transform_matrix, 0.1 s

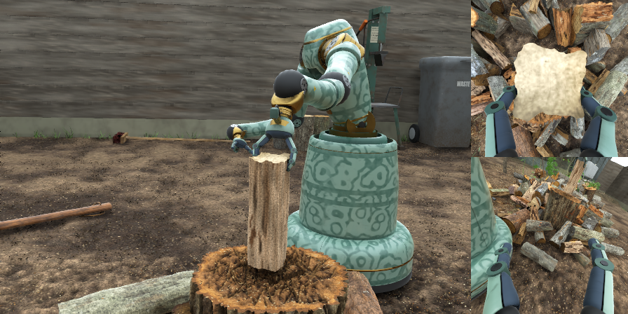R 377 -96 424, -12 96 -27, 91 22 36, 83, tips 0 -50 96, 0 49 97. L 418 679 548, 27 46 -84, 86 -51 -1, 56, tips 0 34 97, 0 -33 97. Camera 570 1482 727, -10 -97 -20, -100 10 2
right matrix: -0.407 0.906 -0.119 0.377 0.200 0.216 0.956 -0.096 0.891 0.365 -0.269 0.424; gripper: 0.083; thumb: 0.000 -0.050 0.096; index: 0.000 0.049 0.097
left matrix: 0.436 0.859 0.270 0.418 0.724 -0.513 0.461 0.679 0.535 -0.005 -0.845 0.548; gripper: 0.056; thumb: 0.000 0.034 0.097; index: 0.000 -0.033 0.097

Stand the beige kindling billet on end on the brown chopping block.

right matrix: -0.407 0.906 -0.119 0.377 0.199 0.215 0.956 -0.096 0.892 0.365 -0.267 0.424
left matrix: 0.435 0.859 0.271 0.418 0.724 -0.513 0.462 0.678 0.535 -0.005 -0.845 0.550; gripper: 0.041; thumb: 0.000 -0.002 0.085; index: 0.000 0.016 0.072
